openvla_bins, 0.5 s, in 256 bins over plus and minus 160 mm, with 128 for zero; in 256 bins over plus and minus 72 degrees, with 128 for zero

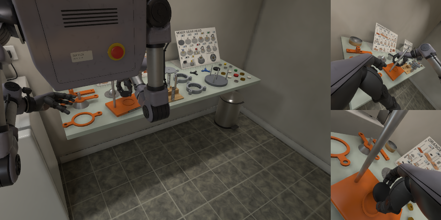R -229 -102 1176, -1 80 59, -83 -34 45, 53, tips 15 11 124, 23 80 126, 5 79 125, -12 42 57, -28 39 53. L -416 -22 895, 86 32 40, 19 53 -82, 96, tips 15 12 123, 26 -105 124, 5 -106 125, -16 -106 122, -40 -102 103. Base. Camera 1479, 6 -81 -58

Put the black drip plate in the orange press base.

138 149 139 127 127 132 101 128 128 128 128 128 128 128 128 128 128 128 128 128 128 128 128 128 128 128 128 128 255 128 128 128 128 128 128 128 128 128 128 128 128 128 128 128 128 128 128
